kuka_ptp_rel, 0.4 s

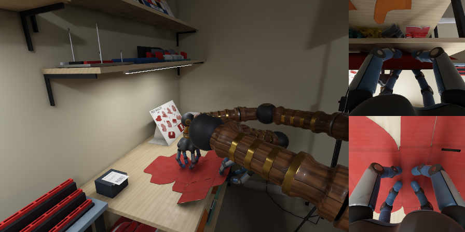R joints 30 87 -94 64 89 -84 -114, 857 -230 820, 1 0 -100, -85 52 -1, 41, tips 0 -31 178, 29 1 178, -1 30 178, -32 0 178. L joints -5 99 -108 112 58 -100 87, 588 -161 894, 69 17 -71, -65 57 -50, 42, tips 0 31 179, 31 0 179, 0 -31 179, -31 0 179. Torso joints 197. Base. Camera 271 629 1439, 60 -75 -29, -79 -61 -4

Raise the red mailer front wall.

R: PTP_REL {A1 0.08, A2 0.20, A3 -0.07, A4 0.30, A5 0.13, A6 0.00, A7 0.20}
R: GRIP(28.7)
R: SET_thumb({thumb_x 0.0, thumb_y 1.0, thumb_z -0.7})
R: SET_index({index_x -2.8, index_y -0.1, index_z -1.5})
R: SET_middle({middle_x -0.1, middle_y -2.3, middle_z -1.5})
R: SET_ring({ring_x 1.9, ring_y 0.0, ring_z -1.0})
L: PTP_REL {A1 -3.10, A2 -5.60, A3 -5.33, A4 -1.40, A5 -4.93, A6 0.59, A7 4.73}
L: GRIP(42.1)
SET_torso({t1 -1.2})
